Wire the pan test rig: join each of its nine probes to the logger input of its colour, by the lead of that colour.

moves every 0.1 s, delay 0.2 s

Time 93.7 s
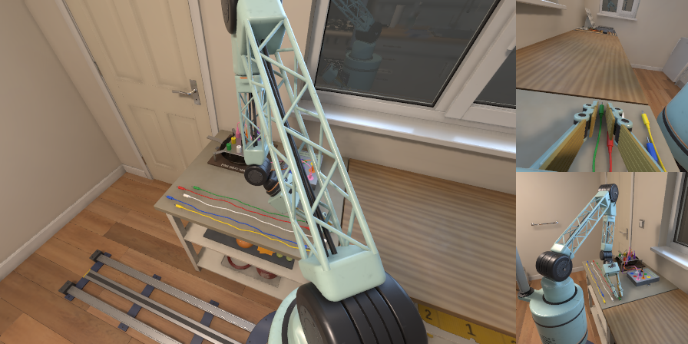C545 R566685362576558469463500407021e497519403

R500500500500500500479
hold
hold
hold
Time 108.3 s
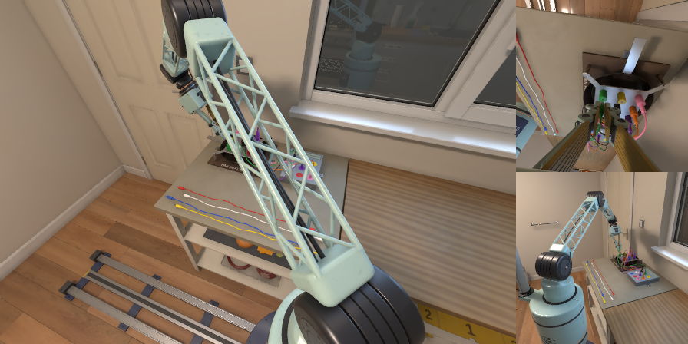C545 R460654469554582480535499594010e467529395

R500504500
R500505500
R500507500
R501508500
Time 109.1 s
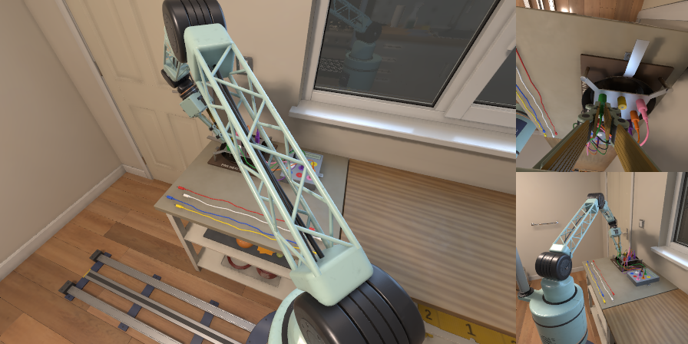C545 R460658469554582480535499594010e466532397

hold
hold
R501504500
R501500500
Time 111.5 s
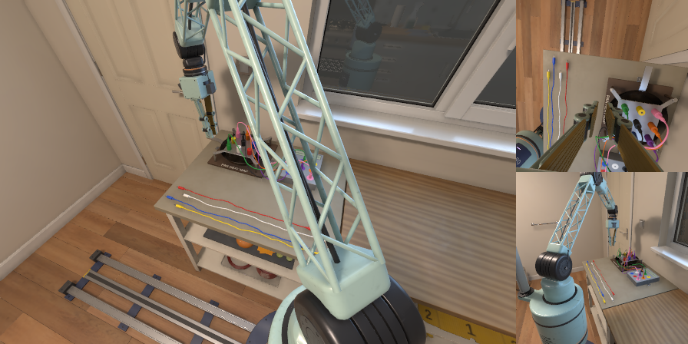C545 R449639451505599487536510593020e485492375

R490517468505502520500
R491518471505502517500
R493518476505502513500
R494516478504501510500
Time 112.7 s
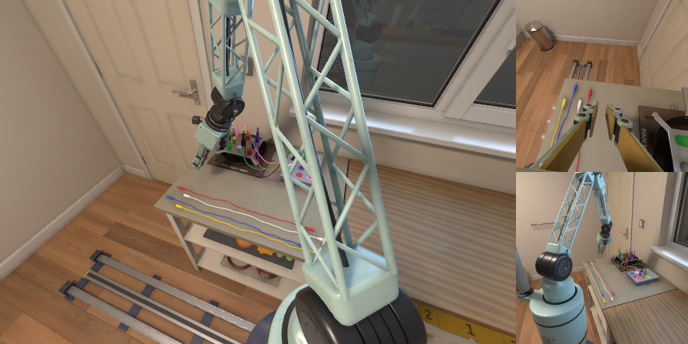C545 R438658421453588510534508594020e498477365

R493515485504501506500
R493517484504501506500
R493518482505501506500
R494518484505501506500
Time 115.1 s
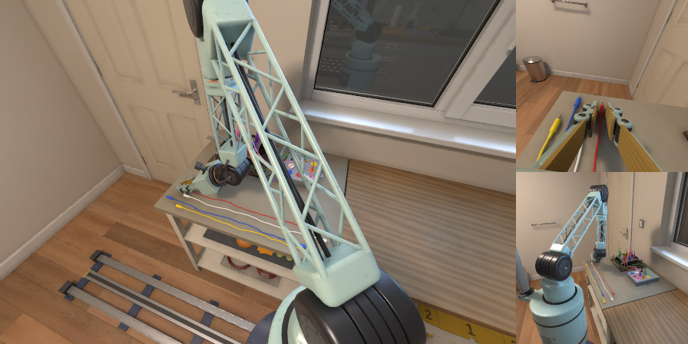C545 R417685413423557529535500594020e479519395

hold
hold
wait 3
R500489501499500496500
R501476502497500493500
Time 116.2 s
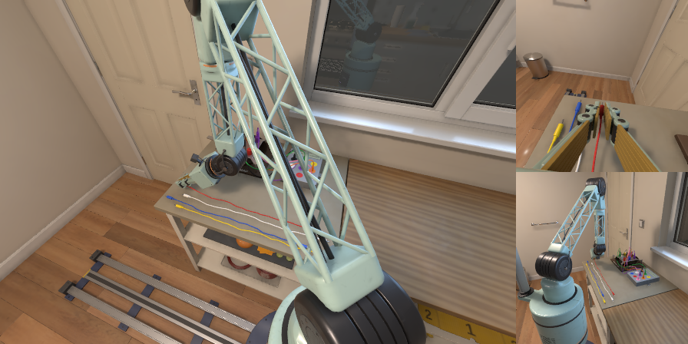C545 R418677414428564526535501594010e482505386

R520475514492498493500
R521479514493498495500
R521480514493497496500
R520482514493497496500
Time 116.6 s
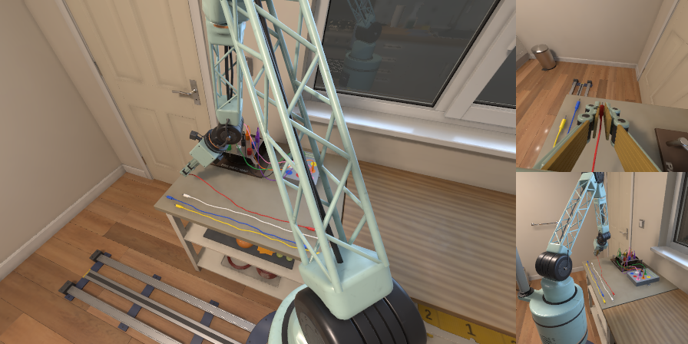C545 R425664419436575515532509594010e493487374

R521481514492498496500
R522481514492498495500
R522480515492497495500
R524479516492497494500
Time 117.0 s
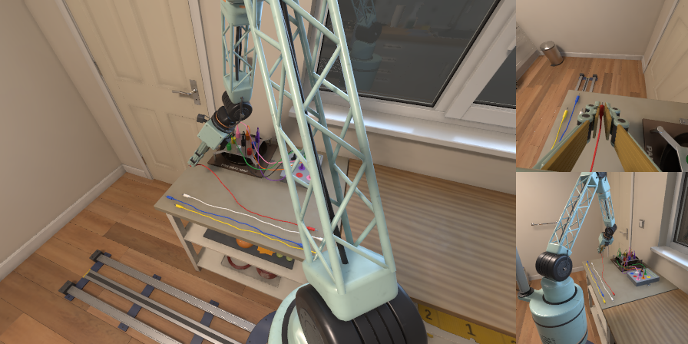C545 R434655425440580504530517594010e503482372

R527478517491497493500
R529477518490497491500
R531478520490497488500
R533479521491496485500
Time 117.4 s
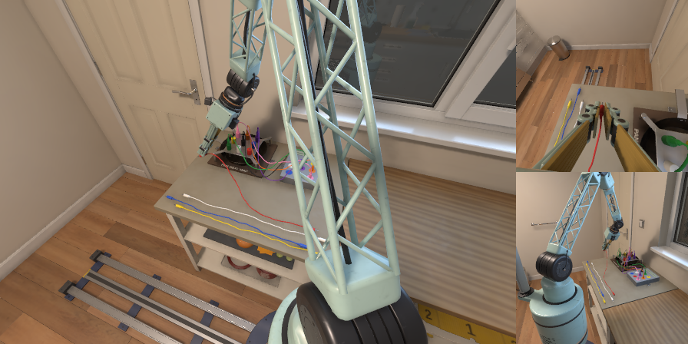C545 R445646432447585492528526592010e509479371

R534481522492496481500
R535485523493496476500
R535489524495495471500
R534494523498495467500
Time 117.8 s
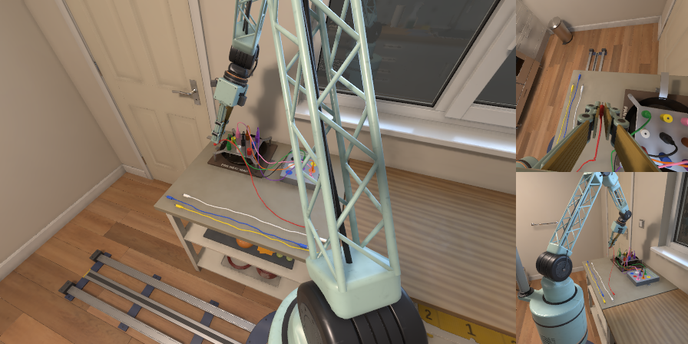C545 R460636441466592478530532590010e511481374

R531500521501495464500
R529505519502494463500
R527510518502494464500
R522518515502495469500
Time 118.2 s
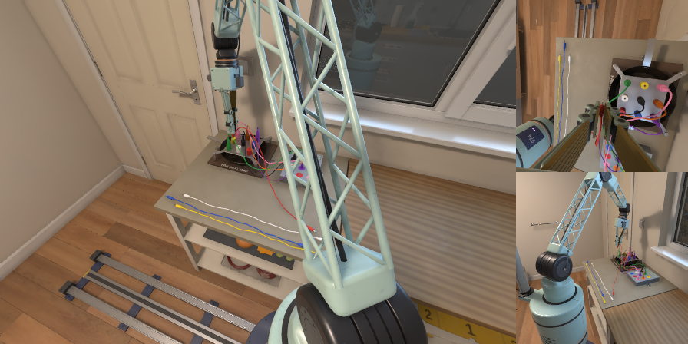C545 R475633452508596474537522590010e501489380

R515526510501496477500
R508532504501497486500
R503534500500498493500
R500531497500498498500
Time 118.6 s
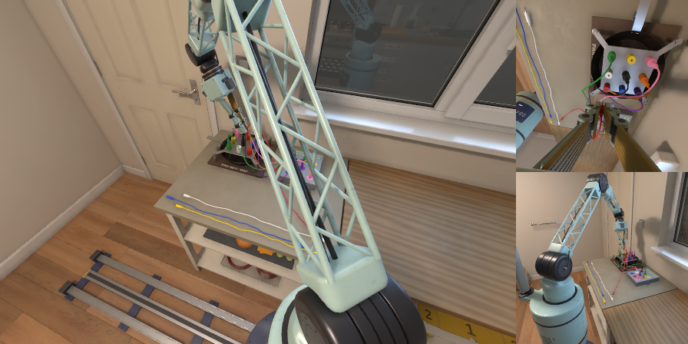C545 R485639459548585477537504593010e486504388

R499527497
R499516498
hold
hold
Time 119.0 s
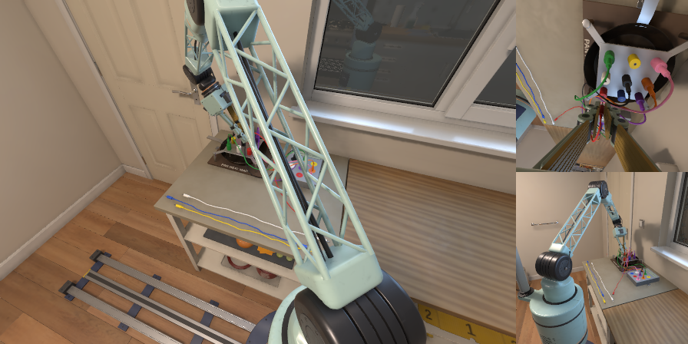C545 R486652459554581478535502593010e481513392

hold
hold
R500503500
R500506500
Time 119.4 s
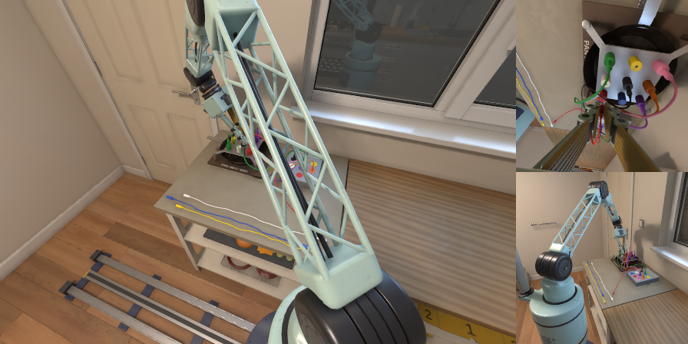C545 R486654459553582478535502594010e481513392

R500506500
R500505499
R500505499
R500506500
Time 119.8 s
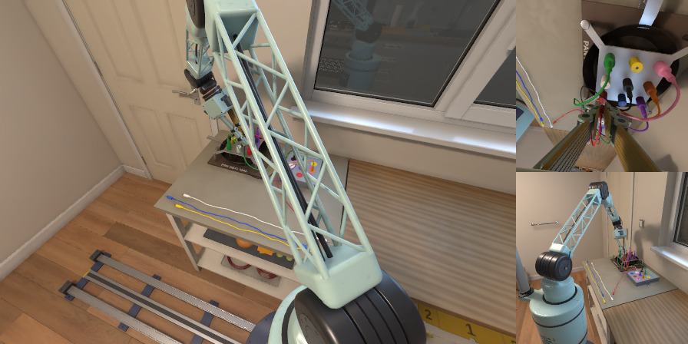C545 R486655459553582478535502594010e481514393

R500507500
R500509500
R500510500
R500510500
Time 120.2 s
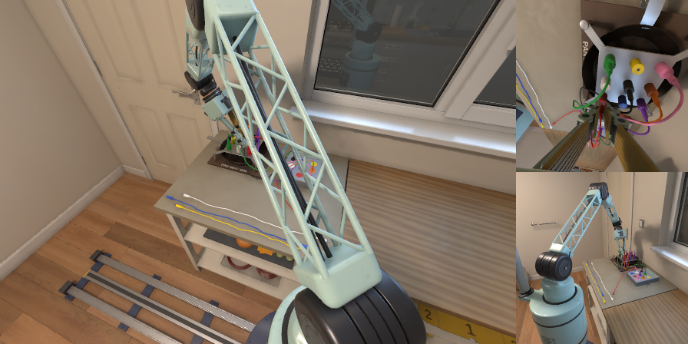C545 R486657459554581478535502594010e480515394

R500512500
R500513500
hold
R501508499
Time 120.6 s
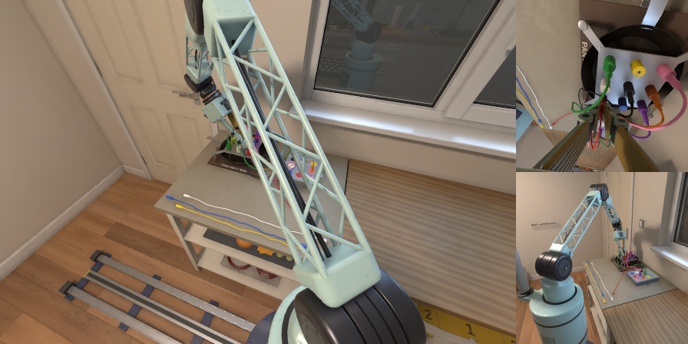C545 R486659459555581478535502594010e479517395

R501504499
R501499499
R501498500
hold
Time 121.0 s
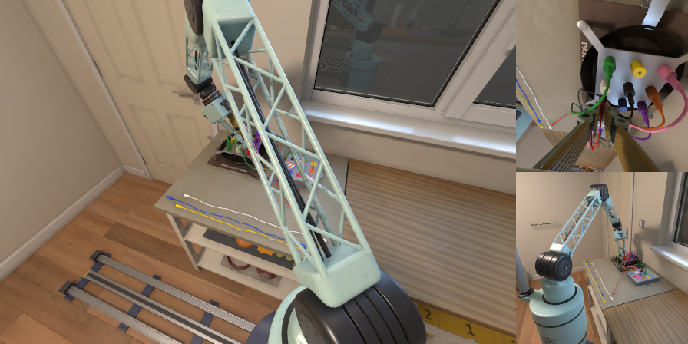C545 R486660459555581478535501594010e479517395

hold
R500499499500500499510
hold
hold
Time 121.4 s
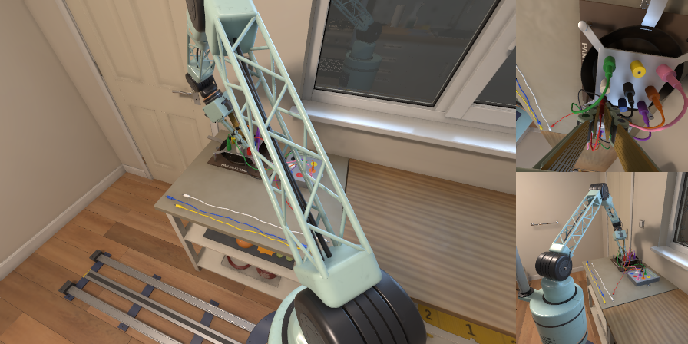C545 R486660459553582478535502594010e481516394

hold
hold
R500500501
R499493501
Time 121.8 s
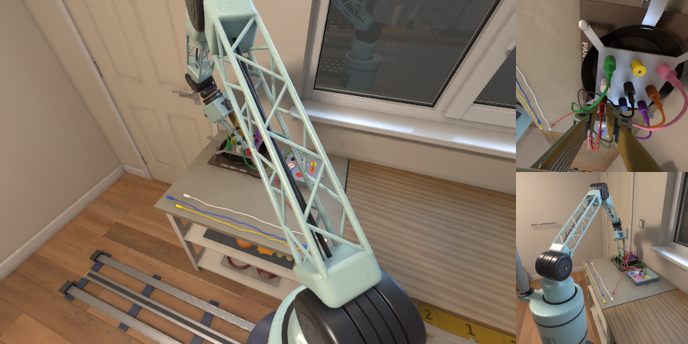C545 R486659459553582479535501594020e480516394

R496481502
R494464501499499501500
R494451498496496502500
R502453488490489504500
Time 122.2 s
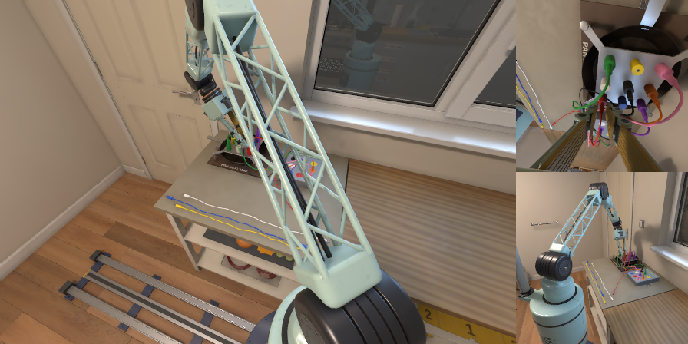C545 R485656459554582479535501594020e480514393

R514469474483481507500
R525485465478476510500
R529493461477474511500
R529498460477473512500
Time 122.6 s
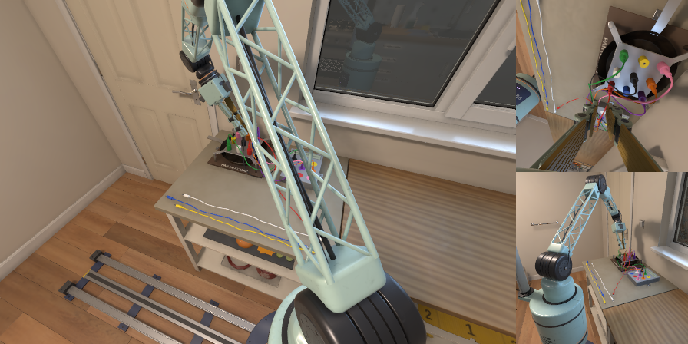C545 R487638454552582477518516597020e485502385

R529501460477474512500
R530504461477474512500
R529508461477474513500
R529513460477474514500
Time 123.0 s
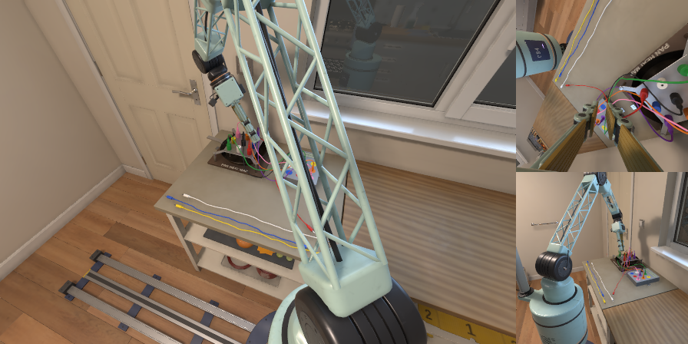C545 R499636437548583470475545585020e493491378

R529517461478474515500
R530520461479474515500
R529522461479474516500
R529525460479474516500
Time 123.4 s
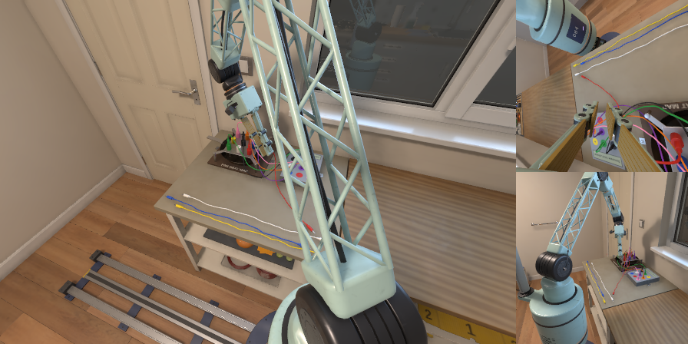C545 R511641420545582463435558550020e501486376

R529528460480475517500
R529530461481475518500
R529531461481475518500
R528532462482475518500
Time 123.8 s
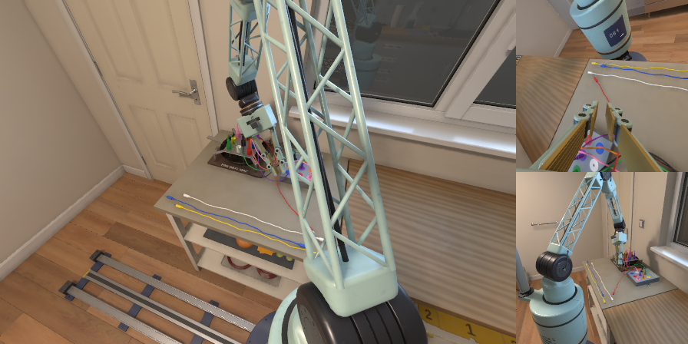C545 R524652403541580456412547502020e507486378

R527533463483476518500
R523528468486480516500
R517521476489485513500
R510512486494491508500
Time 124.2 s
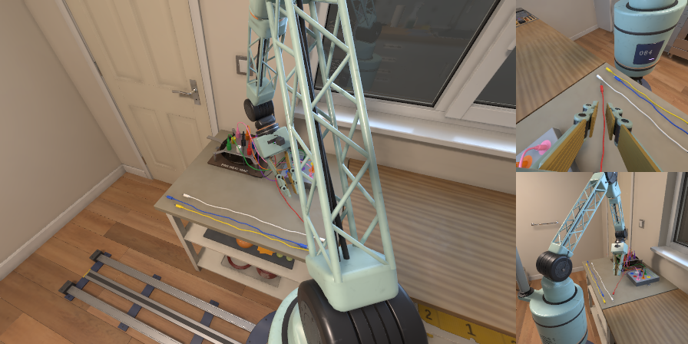C545 R536666387537578449410516459020e514491385

R504505495498496503500
hold
R500499500
hold
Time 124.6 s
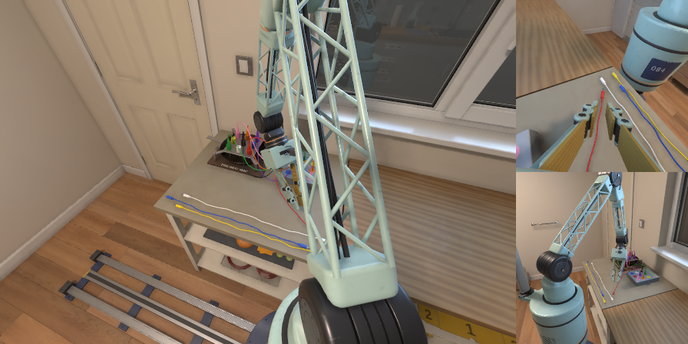C545 R541672380535577446417499445020e517495389

hold
R506506492496500497500
R512513482491500494500
R516519476487500492500
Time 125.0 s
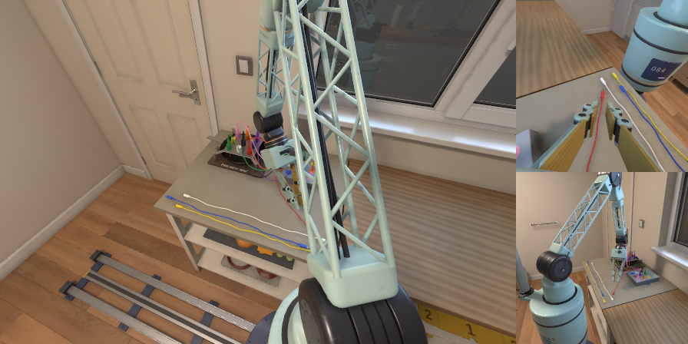C545 R541672380536576446417500445020e517495389

R517519474487499491500
R514518480490499493500
R508514486494500495500
R506512491
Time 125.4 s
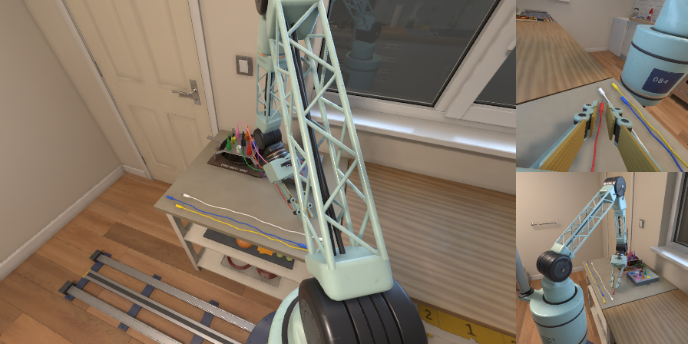C545 R548680369544561434417499444020e515510401

R504512494
R502507497500499500500
hold
hold
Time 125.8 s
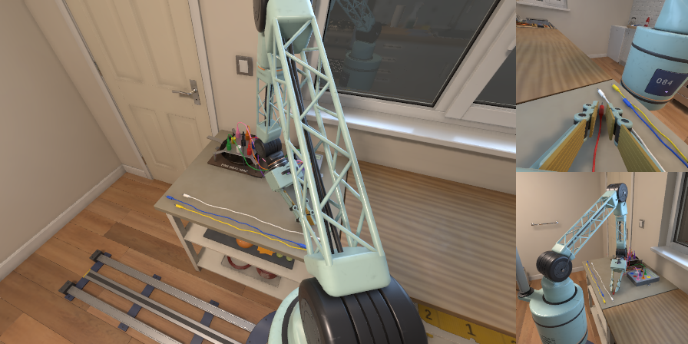C545 R550685366545557432417500445020e515519407

R500500500500500500480
R500500500
hold
hold
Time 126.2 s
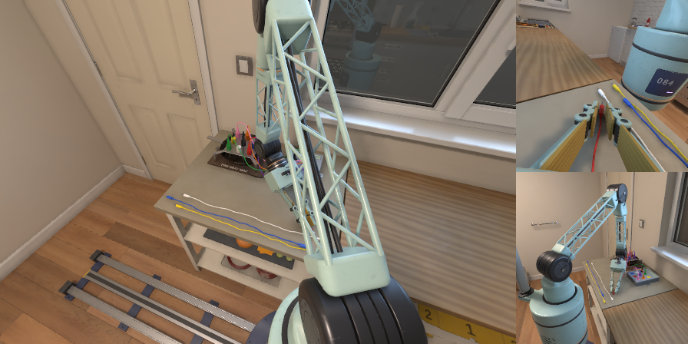C545 R550685366546557432417500444013e514520407

hold
hold
R501488500503500505500
R501476502505499510500
R501470506508498514500
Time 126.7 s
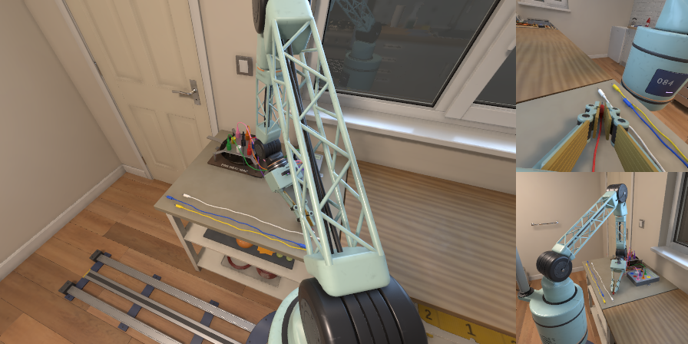C545 R550685366546557432417500444010e514520407

R500472513509497516500
R500472516509497517500
R499475521510497519500
R498477529513496522500
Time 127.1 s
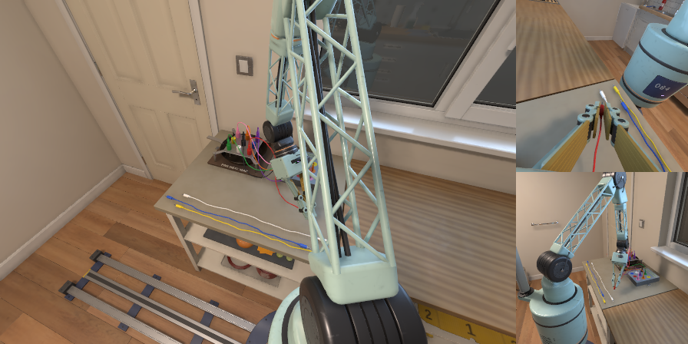C545 R550673369534574442421489440010e523498393

R498479533515495523500
R498483532515494523500
R499488530515494522500
R499492527515495519500
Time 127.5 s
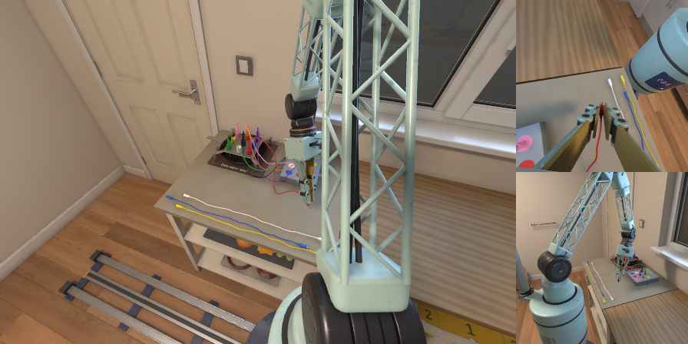C545 R549662382512591460431478431010e538478374

R500494523514496517500
R499497521514496516500
R500499519513496515500
R500500517512496514500
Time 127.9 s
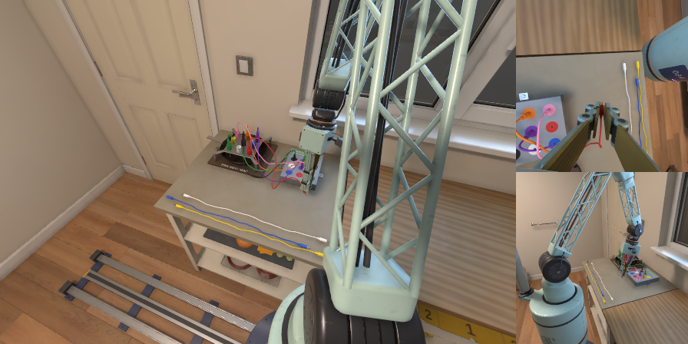C545 R549659393489597479444477421010e550470362

R500502515512496513500
R500504515512497512500
R500504514512497511500
R500505514512497511500
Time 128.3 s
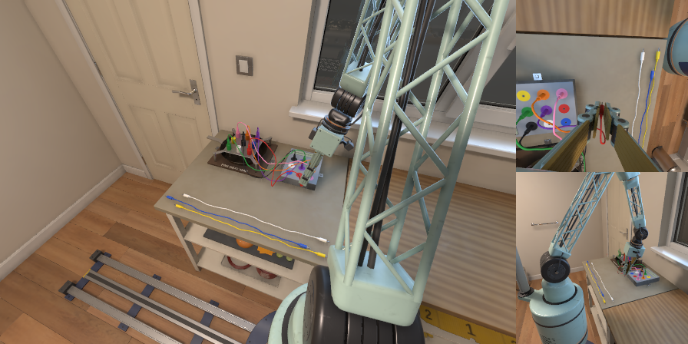C545 R549659400472596495454481413010e561469360

R500506515512497512500
R501507517513497512500
R502509521513497512500
R504514526511498509500
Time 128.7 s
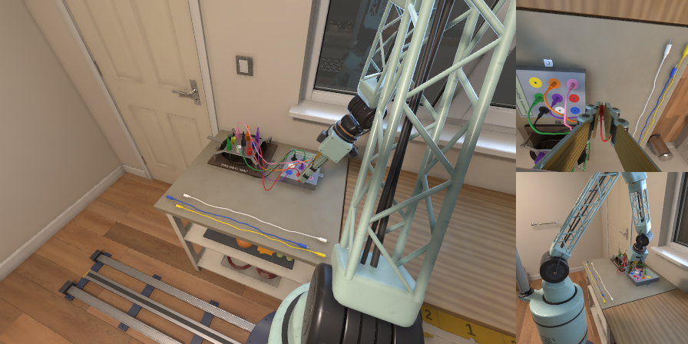C545 R550661406457590509461490409010e571473361

R507517528508499507500
R508513526
R507507522
R506503519
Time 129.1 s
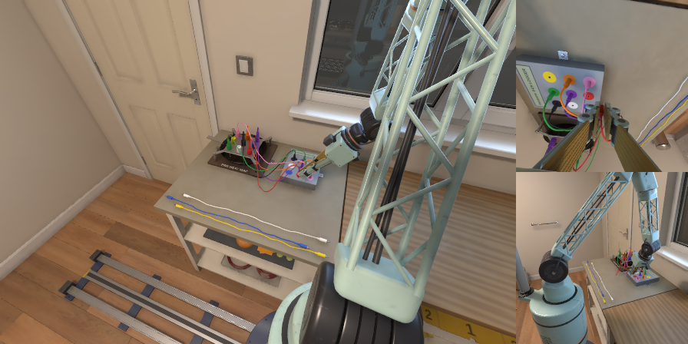C545 R552666417446582518465498406010e583482369

R505502517
R503501509501500500500
hold
R500500500
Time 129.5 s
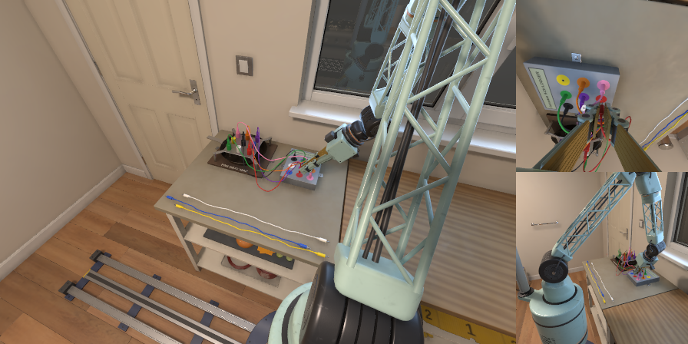C545 R555668424446582519465498407010e585486373

hold
hold
R500503501
R500505501
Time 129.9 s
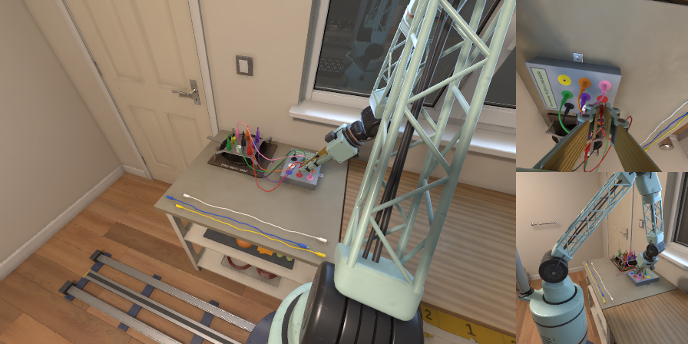C545 R555668425446582520465499407010e585486373

R500506501
R500505500
R500505500
R500506500
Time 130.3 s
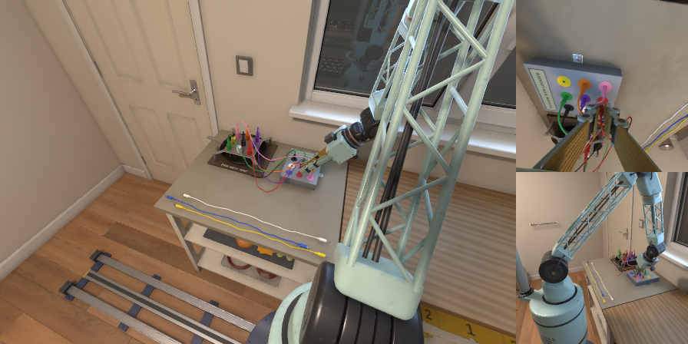C545 R555670425446582519465499406010e585488375

R500508500
R500509500
R500510500
R500510500
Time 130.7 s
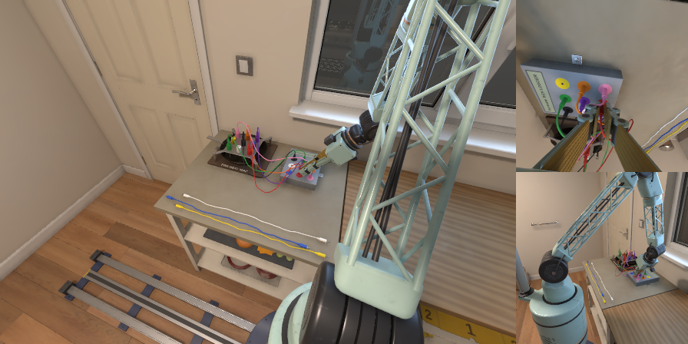C545 R555672425446582520465499406010e586490376

R500512500
R499513500
hold
R499508500
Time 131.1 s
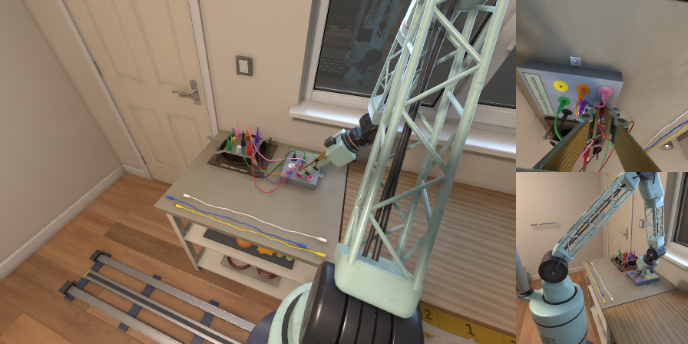C545 R555674425445581520465499406010e588492378

R499503500
R499499500
hold
R499499500
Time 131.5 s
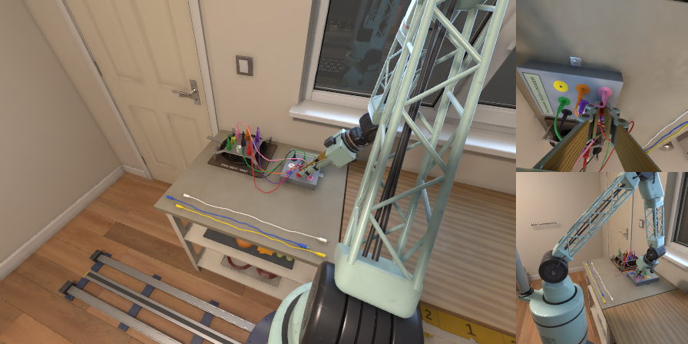C545 R555674425446582519465499406010e587492378

hold
hold
R500499500500500501510
hold
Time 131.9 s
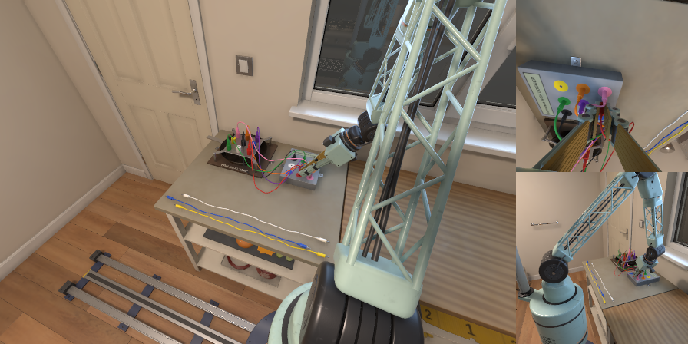C545 R555674425447583519465499406010e586491377

hold
hold
R501497501
R503485500
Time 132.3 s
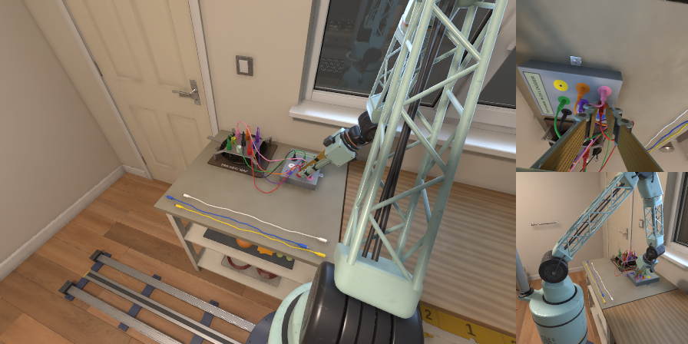C545 R555673425447582519465499406020e586491377

R506470497
R508455491498500497500
R507452485495499493500
R501466479491498488500
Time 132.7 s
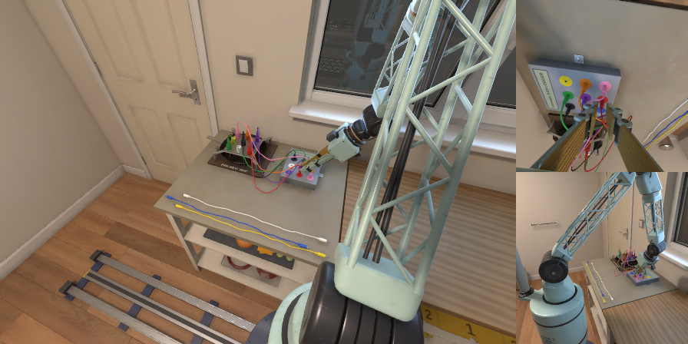C545 R557664424447583519464499407020e585486372

R497483476488498484500
R494493475488498483500
R494497475488498483500
R494501477488498483500
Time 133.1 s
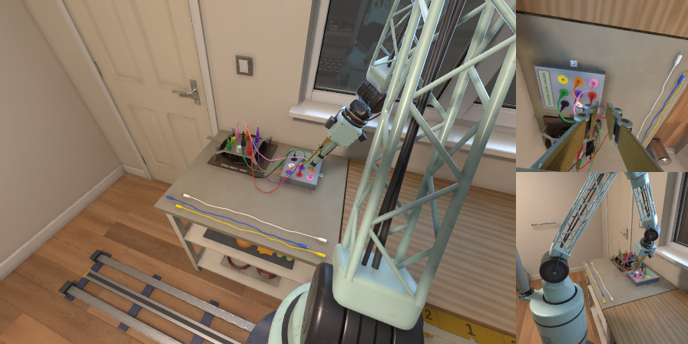C545 R557652414463592508465494407020e572470357

R492503477488498483500
R492504475489498483500
R492506473489498482500
R492508469490498481500
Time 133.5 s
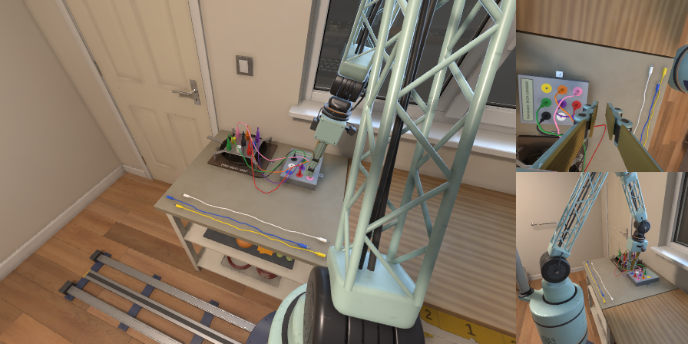C545 R554652404485599492464487407020e557465354

R491510468491498481500
R491513465493498481500
R490515463494498480500
R490516461495498480500
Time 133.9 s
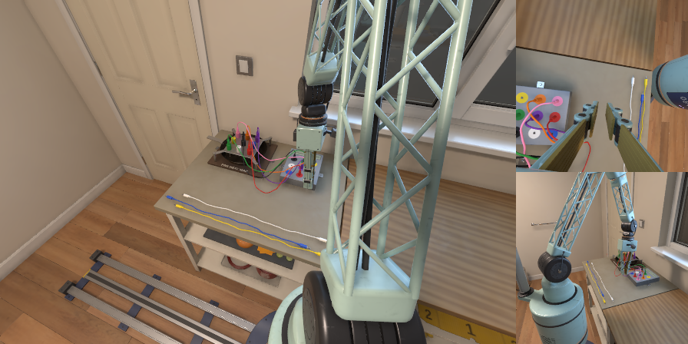C545 R550655391511597480463485408020e542466357

R490518461496498481500
R491520461497498482500
R491521461498498482500
R492521463499498484500
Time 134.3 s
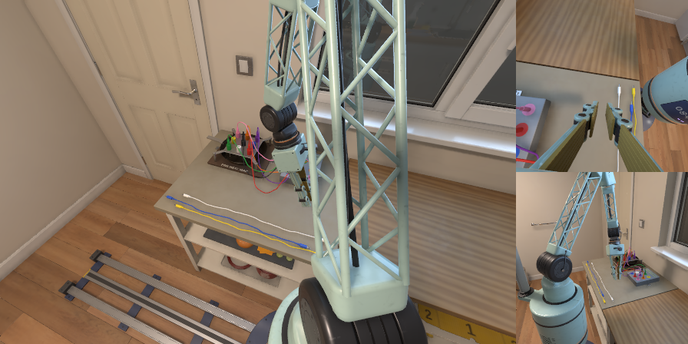C545 R546663374538589476462491408020e522472365

R493517469500499487500
R495512476500499491500
R498506487499500496500
hold
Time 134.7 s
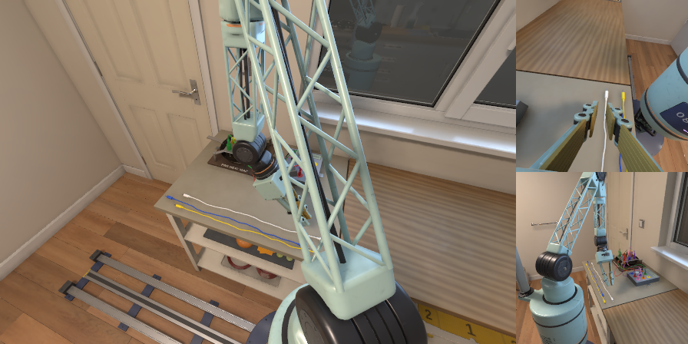C545 R543671359558578477464500407020e498485374

hold
hold
R509507496498500495500
R518513492496500490500
